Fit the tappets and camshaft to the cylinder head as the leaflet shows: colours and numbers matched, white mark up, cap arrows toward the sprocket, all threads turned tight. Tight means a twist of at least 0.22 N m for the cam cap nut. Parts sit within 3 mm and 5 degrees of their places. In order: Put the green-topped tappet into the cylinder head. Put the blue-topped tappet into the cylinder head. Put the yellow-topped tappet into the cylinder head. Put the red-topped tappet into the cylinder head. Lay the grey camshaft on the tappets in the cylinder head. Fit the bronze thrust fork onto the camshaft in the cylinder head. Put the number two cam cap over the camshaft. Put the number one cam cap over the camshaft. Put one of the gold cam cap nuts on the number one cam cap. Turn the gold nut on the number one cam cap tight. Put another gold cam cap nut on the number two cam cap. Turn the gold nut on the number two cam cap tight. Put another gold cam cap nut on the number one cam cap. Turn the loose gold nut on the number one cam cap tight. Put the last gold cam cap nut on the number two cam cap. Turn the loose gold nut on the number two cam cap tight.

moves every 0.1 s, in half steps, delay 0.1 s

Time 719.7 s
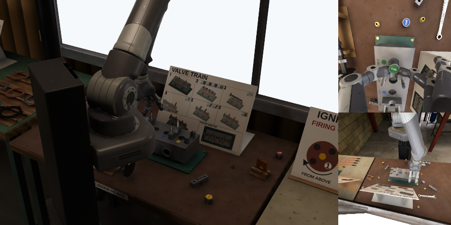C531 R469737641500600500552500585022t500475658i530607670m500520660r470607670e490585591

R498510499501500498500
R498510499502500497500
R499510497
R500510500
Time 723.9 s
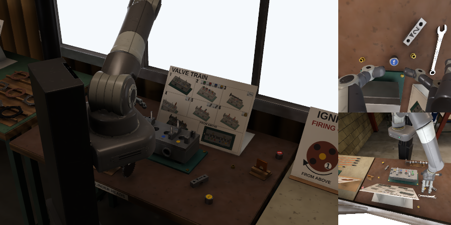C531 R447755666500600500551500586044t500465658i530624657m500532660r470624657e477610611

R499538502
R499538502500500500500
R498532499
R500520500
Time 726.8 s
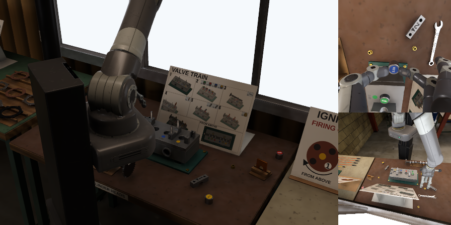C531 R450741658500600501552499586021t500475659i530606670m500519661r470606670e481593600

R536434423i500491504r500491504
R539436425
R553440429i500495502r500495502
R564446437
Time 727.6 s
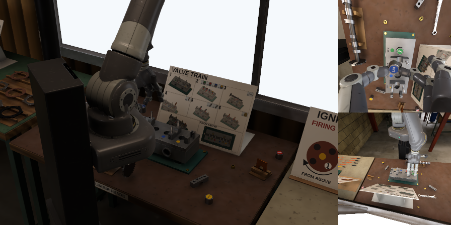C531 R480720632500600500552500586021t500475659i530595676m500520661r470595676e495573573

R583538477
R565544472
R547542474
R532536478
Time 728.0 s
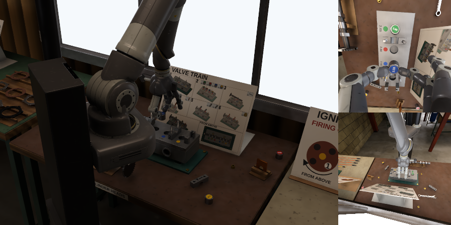C531 R495729627499600500552500586021t500475659i530595676m500520661r470595676e503577573

R516530487
R505526496
R500520500
R500516500
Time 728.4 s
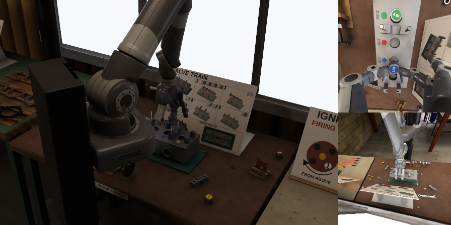C531 R497735625500600500552500586021t500475659i530595676m500520661r470595676e505580576

R500510500
R500506500
R500504500
hold
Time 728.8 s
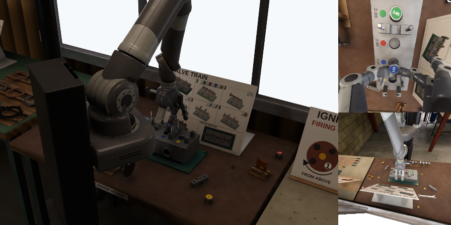C531 R497737625500600500552500586021t500475659i530595676m500520661r470595676e505581577

R500502500
hold
hold
hold
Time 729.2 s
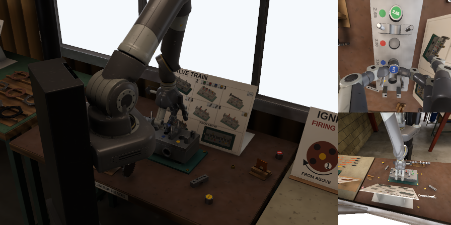C531 R497737625500600500552500586021t500475659i530595676m500520661r470595676e505582578

R499502497
R498506496501500498500
R498508496
R498510499503500499500
R498510499
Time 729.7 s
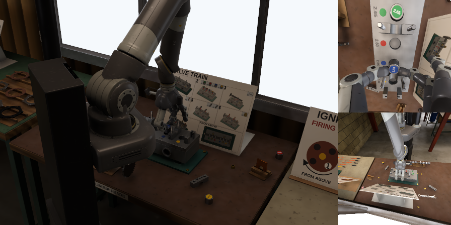C531 R496739625501600501552499586021t500475659i530595676m500520661r470595676e504582579

R499510497
R500510500
R500510500
R500512500
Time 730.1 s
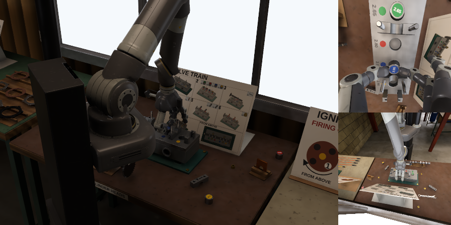C531 R496741625501600501552499586022t500475658i530595676m500520661r470595676e503583581

R500512500
R500512500
R500510500
R500506500
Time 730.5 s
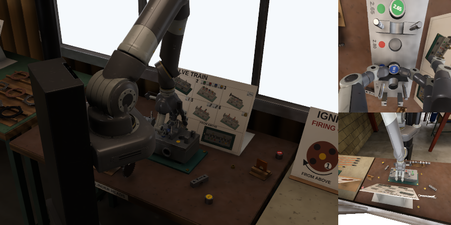C531 R496744625501600501552499586022t500475658i530595676m500520661r470595676e503585582

R501504498
hold
R500500500
hold
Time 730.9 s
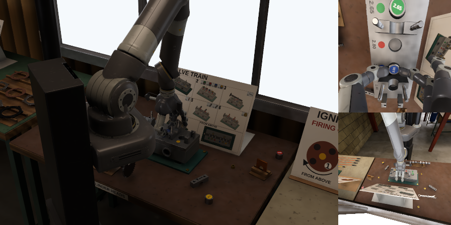C531 R496744625501600501552498586022t500475658i530595676m500520660r470595676e503585583

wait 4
Rt500505498
R501500498t500502499m500495498
R501498498t500499500m500500501
Rt500498500m500502500
R500494500t500497500m500503500
R500478500t500495500m500505500
R501458498t500490501i500514493m500512500r500514493
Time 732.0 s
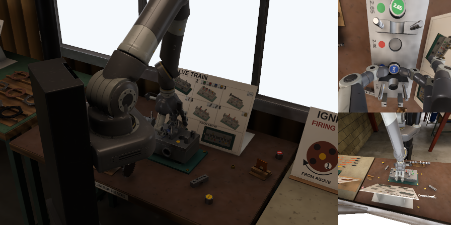C531 R497742625501600501552498586027t500472658i530595676m500522661r470595676e503584581

R502436494t500493500i500517491r500517491
R505422489i500520488m500507499r500520488
R513416470i500517488r500517488
R524422451i500513490r500513490
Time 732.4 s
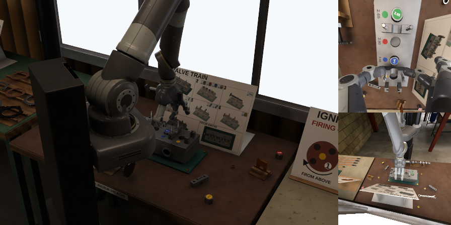C531 R497728623501600502552498586043t500466658i530613666m500532660r470613666e501573568

R537452428i500508493r500508493
R544486414i500504496r500504496
R546514411497500501500i500502498r500502498
R546530411
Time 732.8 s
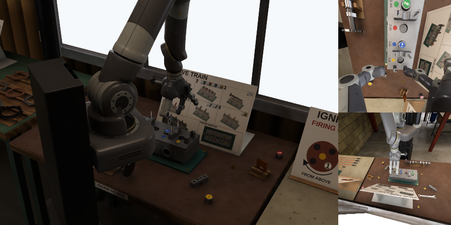C531 R506720606501600502552498586044t500465658i530623657m500532660r470623657e501566553

R544540411
R542544413
R543544416e536516486
R543544416e538520487
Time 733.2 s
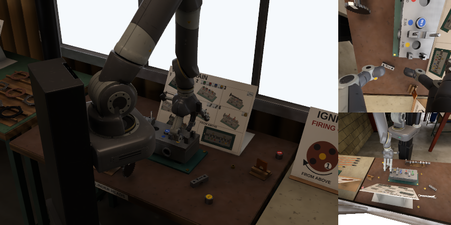C531 R515729587501600501552499586044t500465658i530624657m500532660r470624657e508569549

R544544414e532520493
R542542413497500501500e531522497
R543540416e532524500
R543540418e532526503
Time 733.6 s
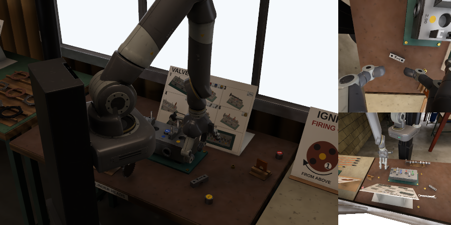C531 R525739568500600500551500586044t500465658i530624657m500532660r470624657e517574547

R540538423e530528501
R536532430
R528524444
R522520457
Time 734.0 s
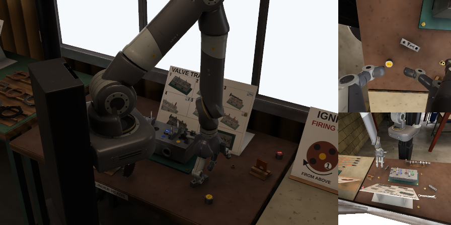C531 R533747551500600500552500586044t500465658i530624657m500532660r470624657e524580545

R513520477
R504524493e505522549
R502520501
R501516503
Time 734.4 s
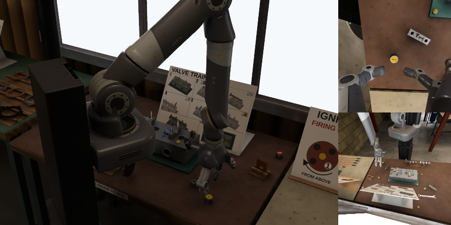C531 R535752547500600500551500586044t500465658i530624657m500532660r470624657e526585551

R500510500
R501508498
hold
R500502500
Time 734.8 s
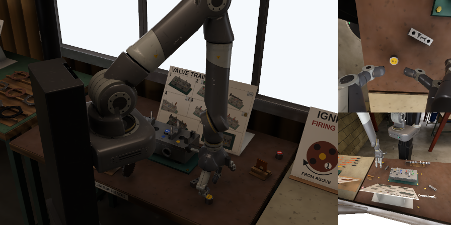C531 R535754548500600500551500586044t500465658i530624657m500532660r470624657e526587555

hold
hold
hold
R497516501
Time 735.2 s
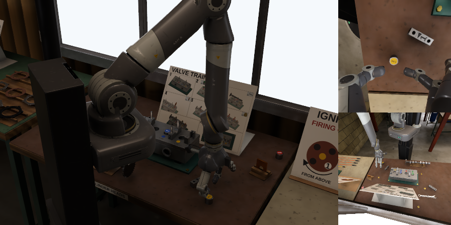C531 R535754548500600500552500586044t500465658i530624657m500532660r470624657e526587555

R497532501500502500500
R499540502
R499540502
R498532499
